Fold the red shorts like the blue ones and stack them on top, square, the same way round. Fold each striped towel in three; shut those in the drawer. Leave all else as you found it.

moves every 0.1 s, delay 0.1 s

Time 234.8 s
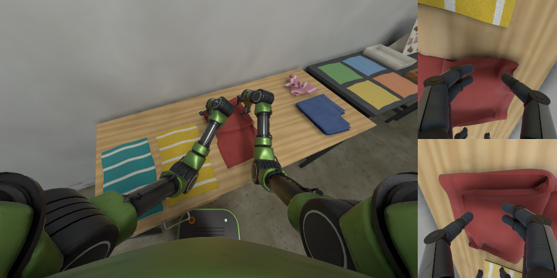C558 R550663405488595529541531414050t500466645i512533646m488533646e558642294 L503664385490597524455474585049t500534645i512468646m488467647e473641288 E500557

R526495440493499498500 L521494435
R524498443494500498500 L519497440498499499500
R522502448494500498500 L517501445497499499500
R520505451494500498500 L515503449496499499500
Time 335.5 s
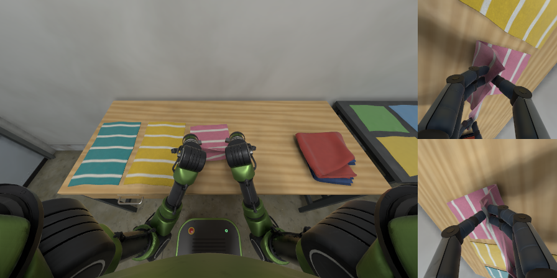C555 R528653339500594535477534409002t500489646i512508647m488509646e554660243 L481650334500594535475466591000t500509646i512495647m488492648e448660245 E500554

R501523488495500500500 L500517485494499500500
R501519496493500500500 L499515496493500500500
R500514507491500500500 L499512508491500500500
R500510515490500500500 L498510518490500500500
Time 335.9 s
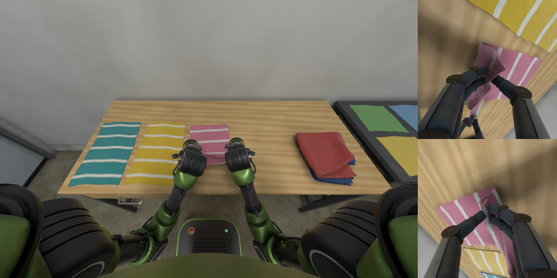C555 R528660335499596529477528407002t500490646i512508647m488509646e556660239 L482656330500596529475472593000t500509646i512495647m488492648e446660242 E500554

R500508518490500500500 L498510521489500501500
R500509518491500499500 L498511522490500501500
R500510516491500499500 L498513521491500501500
R500511515492500499500 L498515520493500500500
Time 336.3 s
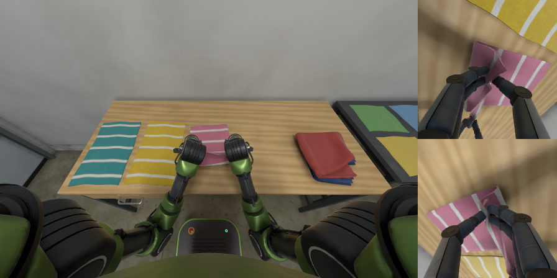C555 R528664340499598518477518404002t500490646i512508647m488509647e552660247 L481660336500598518475483595000t500509646i512495647m488492648e451660249 E500554

R499512515493501500500 L498516520493500500500
R499512515493501500500 L498516520493500500500
R499513515493500500500 L498517520493500500500
R500513515494500500500 L498518519494500500500
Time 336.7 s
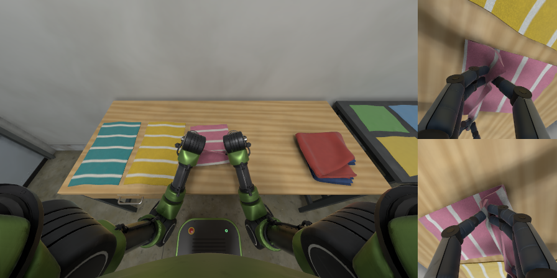C555 R528668345500600510477509403002t500490646i512508647m488509647e550659254 L481665342500600509475491596000t500509646i512495647m488492648e453658256 E500554

R500515514496500500500 L498520517496500500500
R499516513497500500500 L498521516497500500500
R499517512497500500500 L498522514497499500500
R499516512497500499500 L498522515497499500500
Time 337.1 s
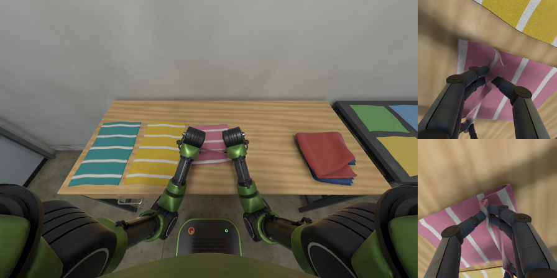C555 R527672350500600504477503403002t500490646i512508647m488509647e548658259 L481671348500600503475497597000t500508646i512495647m488492648e454658260 E500554

R499516512497500499500 L498521514497500500500
R499511508 L498515510
R500506504
L499503501
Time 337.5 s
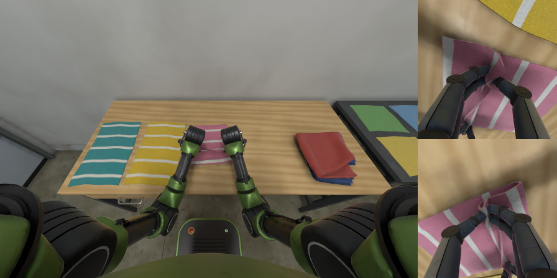C555 R527678353500600500477500403002t500490646i512508647m488510647e548657262 L480678353501600500475500597000t500508646i512495647m488492648e454657262 E500554

hold
hold
R503502500 L502501500
R505502500 L504501500
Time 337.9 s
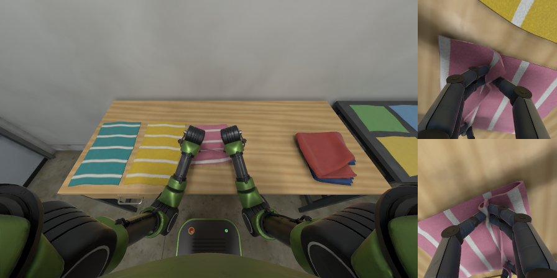C555 R527678354500600500477500403002t500490646i512508647m488510647e548657262 L480678353501600500475500597000t500508646i512495647m488492648e454657263 E500554

R505502499
L502500500
hold
hold
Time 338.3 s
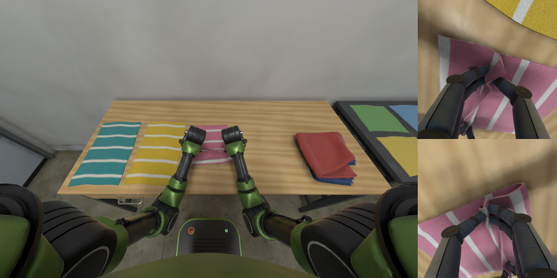C555 R528679354500600500477500403002t500490646i512508647m488510647e548658261 L481679353501600500475500597000t500508646i512495647m488492648e455657263 E500554

R501500499500500500500
R501500500t500523487i500482491m500482491 Lt500476487i500517491m500519490
R501500501t500511493i500494495m500493495 L500500502t500489493i500505495m500507494
R500500503t500490499i500512499m500511499 L500500504t500510498i500486499m500488498
R500500504t500479500i500519499m500520500 L499500506t500521500i500480500m500482499
